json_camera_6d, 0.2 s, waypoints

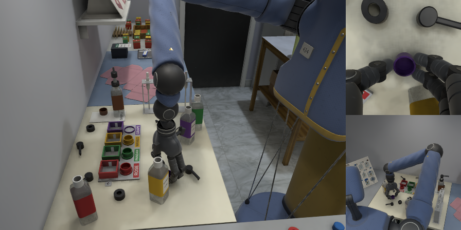R -19 202 925, 1 84 54, 68 39 -62, 31, tips 0 -27 177, 15 26 179, -15 26 179. Base. Camera 710, 0 -83 -55
{"arm": {"position": [-0.019, 0.202, 0.925], "rotation": [0.729, -0.373, 0.575, 0.685, 0.390, -0.616], "gripper": 0.031, "thumb": [0.000, -0.027, 0.177], "index": [0.015, 0.026, 0.179], "middle": [-0.015, 0.026, 0.179]}, "base": [0.000, 0.000, 0.000]}

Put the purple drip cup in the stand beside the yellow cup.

{"arm": {"position": [-0.020, 0.203, 0.925], "rotation": [0.729, -0.373, 0.574, 0.685, 0.391, -0.615], "gripper": 0.016, "thumb": [0.000, -0.021, 0.174], "index": [0.015, 0.023, 0.177], "middle": [-0.015, 0.022, 0.177]}, "base": [0.000, 0.000, 0.000]}
